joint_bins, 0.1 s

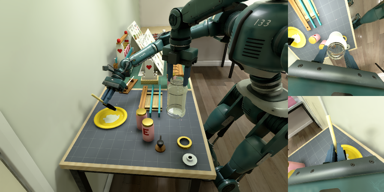R joints 68 30 -82 60 -72 26 145, 691 -112 872, 57 61 -55, 70 -71 -7, 9. L joints 132 17 -122 108 -54 66 110, 391 49 1025, 0 0 -100, -64 77 0, 54. Torso joints 379. Base. Camera 586 569 1316, -11 -83 -54, -99 16 -5

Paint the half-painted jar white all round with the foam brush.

127 139 131 145 134 127 135 0 128 128 128 128 128 128 128 102 128 128 128 128
